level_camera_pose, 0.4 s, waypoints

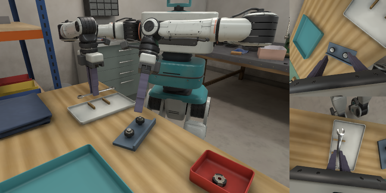R -210 307 719, 0 100 0, 65 0 -76, 12. L -21 288 546, -18 90 -40, -4 40 92, 83. Base. Camera 1175, 0 42 91, 100 0 0
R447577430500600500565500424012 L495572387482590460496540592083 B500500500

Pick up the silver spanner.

R447577430500600500565500424000 L498575393475581447424518562100
